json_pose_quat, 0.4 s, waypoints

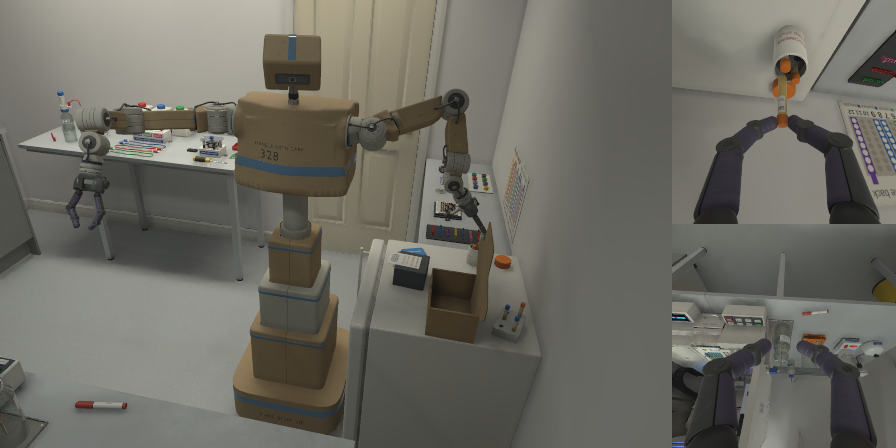R 533 -486 298, 50 0 -87, 0 100 -1, 29, tips 0 -23 146, 0 23 146. L -8 709 157, -13 59 -80, -97 -24 -1, 8, tips 0 11 145, 0 -14 146. Base. Camera 1540 443 991, -86 -16 -49, -20 98 4
{"right": {"position": [0.533, -0.486, 0.298], "rotation": [0.258, -0.003, 0.966, -0.003], "gripper": 0.029, "thumb": [0.000, -0.023, 0.146], "index": [0.000, 0.023, 0.146]}, "left": {"position": [-0.008, 0.709, 0.157], "rotation": [0.200, -0.746, 0.585, 0.246], "gripper": 0.008, "thumb": [0.000, 0.011, 0.145], "index": [0.000, -0.014, 0.146]}, "base": [0.000, 0.000, 0.000]}

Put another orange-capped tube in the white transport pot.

{"right": {"rotation": [0.259, 0.001, 0.966, -0.004]}, "left": {"position": [-0.008, 0.709, 0.126], "rotation": [0.198, -0.743, 0.590, 0.247], "gripper": 0.000, "thumb": [0.000, -0.002, 0.139], "index": [0.000, 0.006, 0.136]}, "base": [0.000, 0.001, 0.000]}
